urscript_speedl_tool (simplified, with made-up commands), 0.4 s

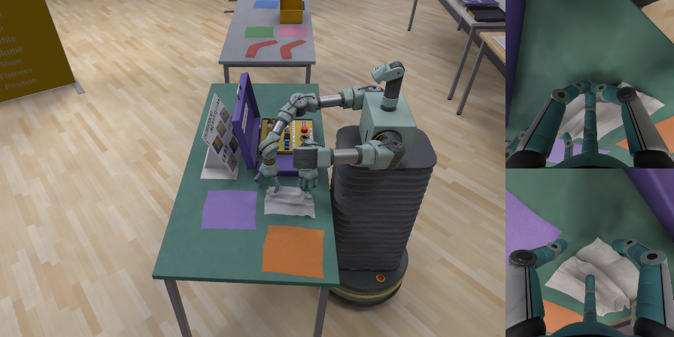R 35 1316 1381, 0 100 -1, 99 0 12, 76, tips 0 -46 147, 40 23 146, -39 24 147. L 215 1320 1358, -3 100 -1, 84 2 -54, 1, tips 0 10 146, 6 -2 148, -8 -3 146. Base. Camera 1354, -2 66 75, 100 4 0

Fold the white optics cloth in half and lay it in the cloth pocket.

right: speedl(in_tool([-0.002, -0.010, -0.009, 0.03, 0.01, 0.11]), a=5)
right: rq_move(118)
right: set_thumb([0.000, 0.000, 0.000])
right: set_index([0.000, 0.000, 0.000])
right: set_middle([0.000, 0.000, 0.000])
left: speedl(in_tool([0.000, 0.000, 0.000, 0.00, 0.00, 0.00]), a=5)
left: rq_move(183)
left: set_thumb([0.000, 0.000, 0.000])
left: set_index([0.000, 0.000, 0.000])
left: set_middle([0.000, 0.000, 0.000])
set_base([0.000, 0.000, 0.000])
